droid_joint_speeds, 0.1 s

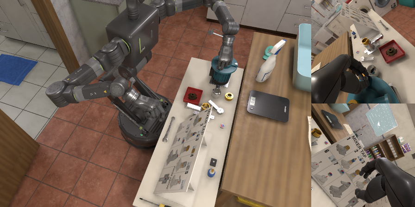R joints 109 106 -91 136 69 -51 9, 385 -391 1072, 43 -20 -88, 86 41 32, 35, tips 15 22 125, 24 72 126, 6 72 125, -10 40 66, -21 39 60. L joints 98 50 -96 98 110 -54 -29, 487 151 974, 0 0 -100, -33 94 1, 5, tips 15 -36 125, 24 -57 126, 6 -55 125, -10 -42 59, -22 -41 53. Torso joints 283. Base. Camera 708 -831 1976, -33 46 -82, 85 53 -4

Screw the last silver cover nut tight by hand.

[0.00, 0.00, 0.00, 0.00, 0.00, 0.00, 0.00, 0.63, 0.000, 0.000, 0.000, 0.000, 0.000, 0.000, 0.000, 0.000, 0.000, 0.000, 0.000, 0.000, 0.000, 0.000, 0.000, -0.23, -0.66, 0.36, -1.12, 0.65, -1.52, -2.29, 1.00, -0.007, 0.017, 0.010, 0.000, 0.000, 0.000, 0.000, 0.000, 0.000, 0.000, 0.011, 0.002, 0.000, 0.000, 0.000, 0.000, 0.000, 0.000, 0.00]
